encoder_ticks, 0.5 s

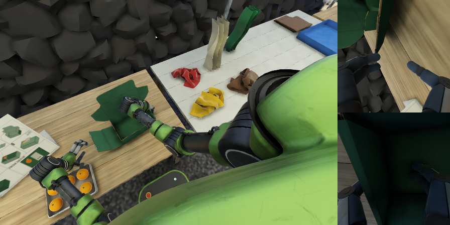R joints -22 20 69 -43 -98 -80, 562 -117 823, 1 -7 -100, -15 99 -7, 80, tips 0 -49 145, 12 48 147, -12 48 147. L joints 24 -5 106 9 -88 -71, 510 282 882, 61 -52 -60, -32 53 -79, 53, tips 0 36 133, 12 -35 134, -12 -34 134. Torso joints 680. Base. Head -29 60. Camera 87 -32 1669, 44 -24 -87, -48 -88 0
1798,2277,2832,1555,929,1139,80,0,-49,145,12,48,147,-12,48,147,2320,1989,3251,2153,1045,1238,53,0,36,133,12,-35,134,-12,-34,134,680,0,0,2048,1722,2734

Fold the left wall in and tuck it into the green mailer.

1789,2285,2793,1539,935,1168,88,0,-50,145,12,55,147,-12,54,147,2284,2020,3160,2075,1236,887,53,0,36,133,12,-34,135,-12,-34,134,679,0,0,2048,1722,2734
